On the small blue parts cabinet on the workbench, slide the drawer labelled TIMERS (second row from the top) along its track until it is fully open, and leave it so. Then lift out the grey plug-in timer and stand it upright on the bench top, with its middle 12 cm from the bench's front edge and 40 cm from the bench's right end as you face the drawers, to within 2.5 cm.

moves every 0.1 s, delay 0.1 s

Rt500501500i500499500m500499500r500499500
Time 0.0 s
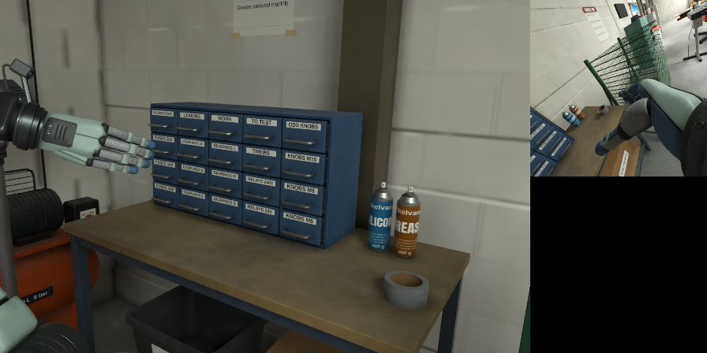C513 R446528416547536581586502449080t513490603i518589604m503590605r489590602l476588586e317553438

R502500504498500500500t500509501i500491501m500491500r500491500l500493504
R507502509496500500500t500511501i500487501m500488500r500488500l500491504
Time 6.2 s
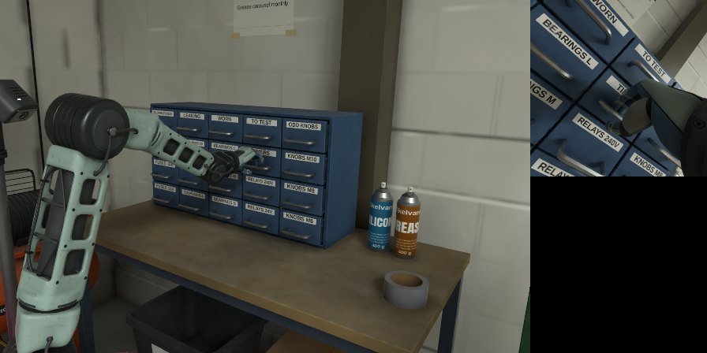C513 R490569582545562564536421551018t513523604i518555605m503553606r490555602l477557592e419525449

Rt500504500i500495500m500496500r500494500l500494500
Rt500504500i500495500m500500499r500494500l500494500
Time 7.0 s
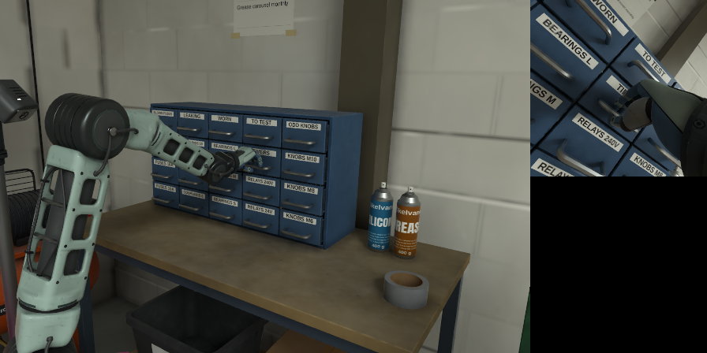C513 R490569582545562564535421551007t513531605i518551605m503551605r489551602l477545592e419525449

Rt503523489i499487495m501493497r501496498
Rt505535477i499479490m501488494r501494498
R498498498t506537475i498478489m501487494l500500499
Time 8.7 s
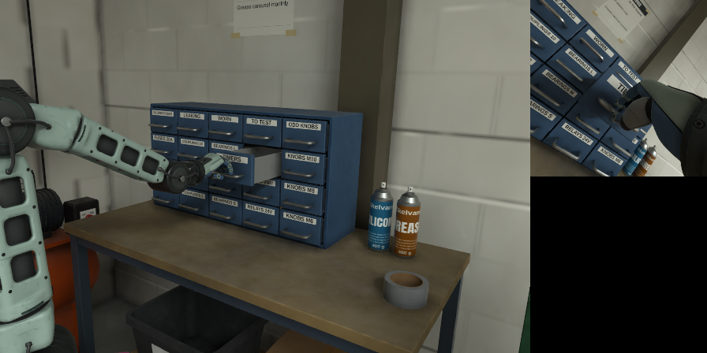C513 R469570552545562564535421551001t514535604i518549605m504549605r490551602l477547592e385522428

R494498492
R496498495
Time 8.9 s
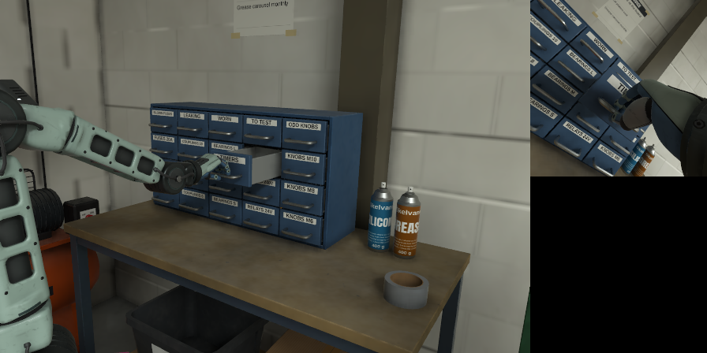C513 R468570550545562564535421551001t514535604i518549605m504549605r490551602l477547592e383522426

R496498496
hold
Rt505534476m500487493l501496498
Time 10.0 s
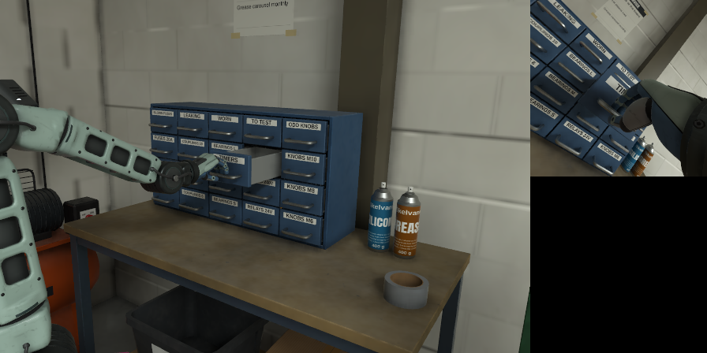C513 R467569548545562565535421551011t513532604i518555606m504555606r489555602l478551592e381522425

R497496496t499475501i499524498m500519499r500519500l499521500
R495491495500500501500i499517500r500514500l499518499
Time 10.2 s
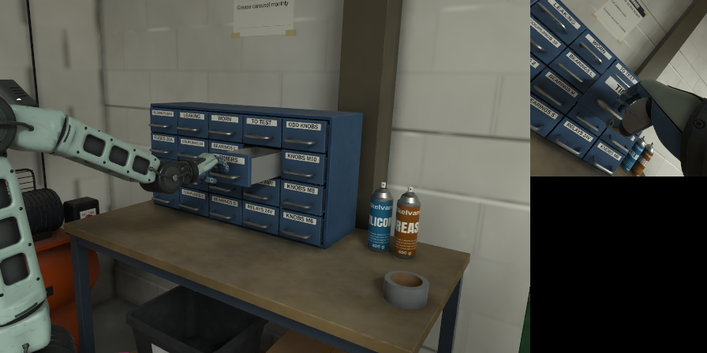C513 R466568547545562565535421551028t513521604i518562605m504562605r489562602l477562592e380523425

R495483493500500503500i500508500m499509500r500509500l500510499
R496474495499499507500t500495500r500503500
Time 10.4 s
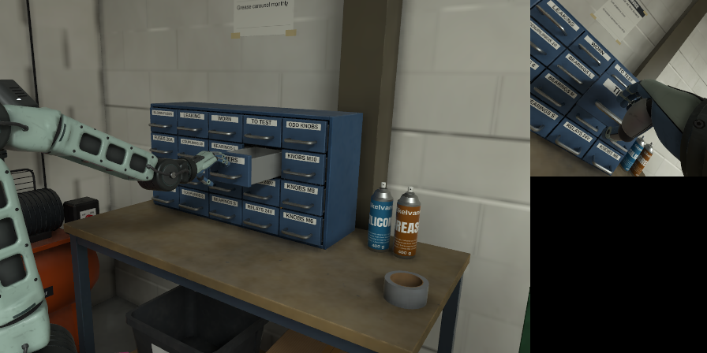C513 R465566546544562565536422551054t512508605i517576605m504573605r489572602l476574592e379523423

R499466499498499512500
R503465504497501515500
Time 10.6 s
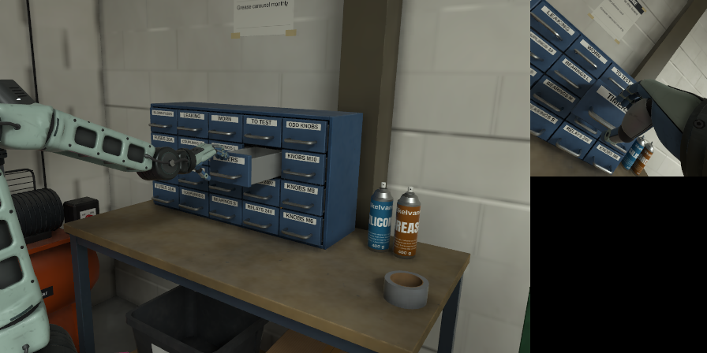C513 R465560545539566564541425552056t512505605i518575605m503574605r489574602l477576591e377523420

R507468509496504516500
R509470513495506516500
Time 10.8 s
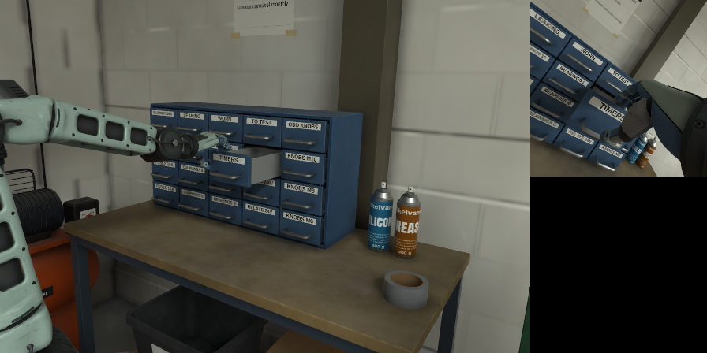C513 R465553547532571562550432553057t513505605i518575605m503574605r489574602l477576592e380523417

R510474515495507516500
R511479516495509515500
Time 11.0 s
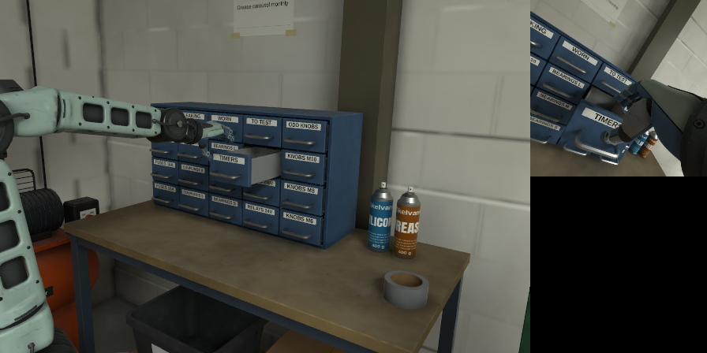C513 R467547549526577558560440553057t513505605i518575605m503574605r489574602l477576592e382523420

R511484517496511514500
R510490515497514511500
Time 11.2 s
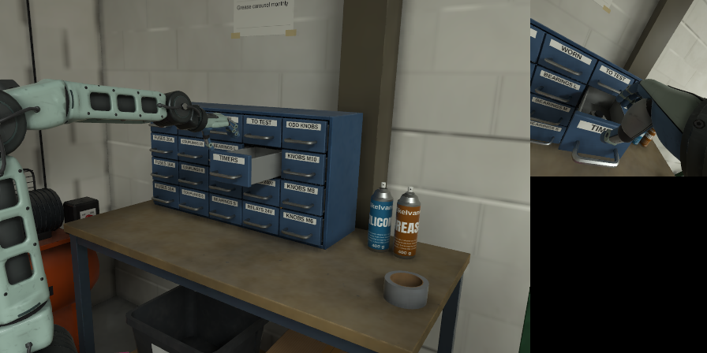C513 R470544553520582553570450550057t513505605i518575605m503574605r489574602l477576592e384522426

R509495515497516509500
R509499514498517508500
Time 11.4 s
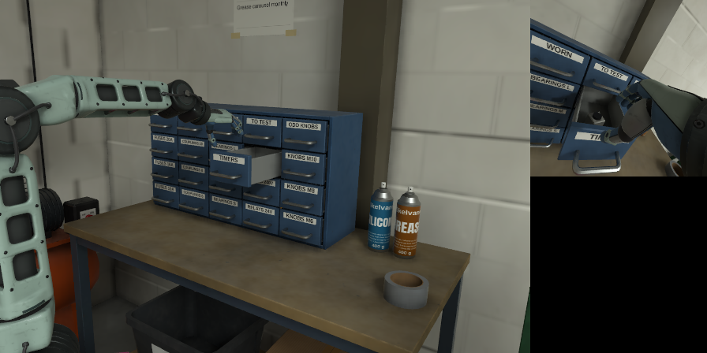C513 R472542556519585549579457543057t513505605i518575605m503574605r489574602l477576592e387522431

R509501514499517507500
R509501514499517507500
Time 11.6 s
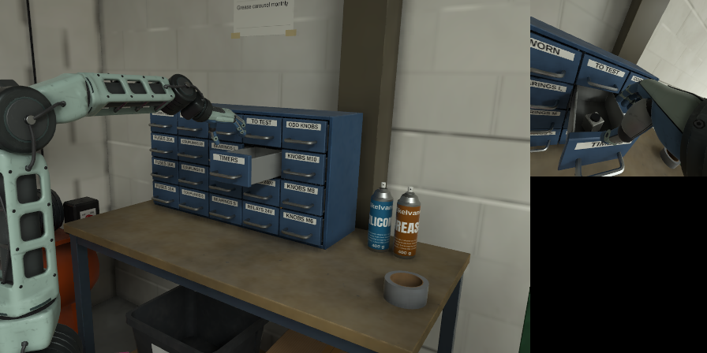C513 R474543559520587546587463533057t513505605i518575605m503574605r489574602l477576592e391522435

R509501514499518507500
R509502515499518507500
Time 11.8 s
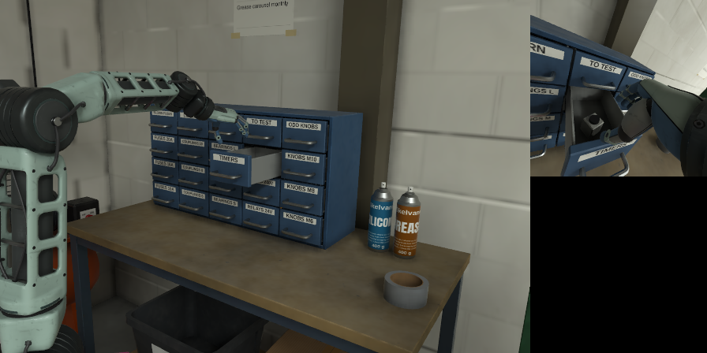C513 R476543562520588542592468522057t513505605i518575605m503574605r489574602l477576592e399522438

R509502515498518507500
R508502514498517507500
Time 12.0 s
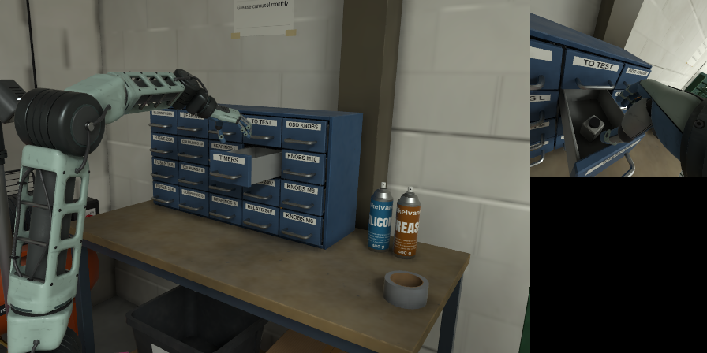C513 R479544565521590539596473510057t513505605i518575605m503574605r489574602l477576592e410523442

R507502513498516506500
R506502510499513505500
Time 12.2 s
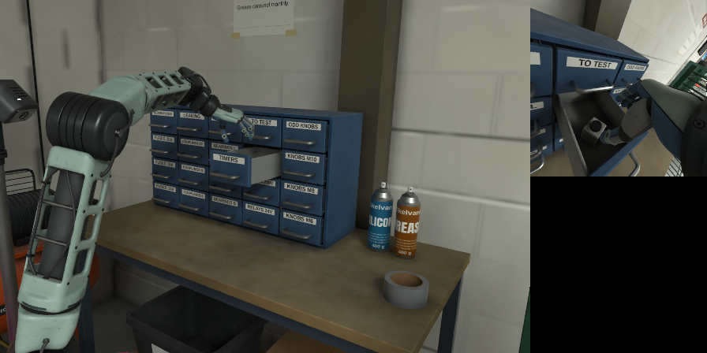C513 R481544568521592535598479498057t513505605i518575605m503574605r489574602l477576592e420525448

R504501507499509504500
R501500504499505502500
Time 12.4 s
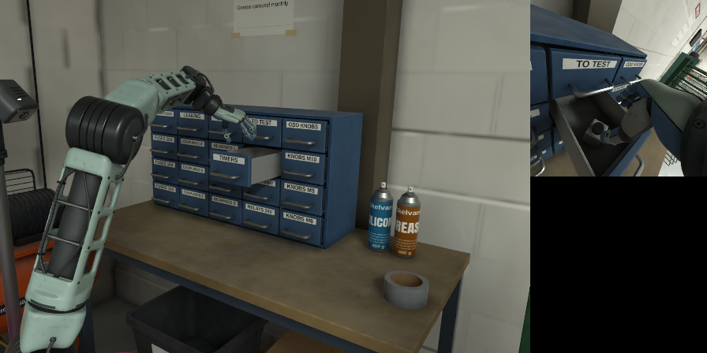C513 R482545570520593532598482489057t513505605i518575605m503574605r489574602l477576592e425527454

hold
hold
